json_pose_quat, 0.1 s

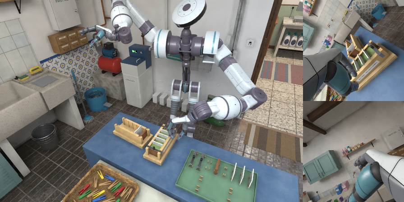R 473 -581 668, 68 -67 -30, -55 -73 39, 119, tips 21 -14 152, 30 130 154, 6 130 155. L 692 66 163, 34 -12 -93, 22 97 -4, 14, tips 21 -41 153, 30 -75 154, 6 -75 154. Base. Camera 1494 212 1024, -76 -28 -58, -31 95 -5
{"right": {"position": [0.473, -0.581, 0.668], "rotation": [0.336, 0.792, -0.142, 0.489], "gripper": 0.119, "thumb": [0.021, -0.014, 0.152], "index": [0.030, 0.130, 0.154], "middle": [0.006, 0.130, 0.155]}, "left": {"position": [0.692, 0.066, 0.163], "rotation": [0.179, 0.108, 0.977, -0.040], "gripper": 0.014, "thumb": [0.021, -0.041, 0.153], "index": [0.030, -0.075, 0.154], "middle": [0.006, -0.075, 0.154]}, "base": [0.000, 0.000, 0.000]}

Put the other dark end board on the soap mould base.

{"right": {"rotation": [0.337, 0.792, -0.142, 0.489]}, "left": {"position": [0.704, 0.121, 0.164], "rotation": [0.179, 0.104, 0.978, -0.035], "thumb": [0.021, -0.040, 0.153], "middle": [0.006, -0.076, 0.154]}}
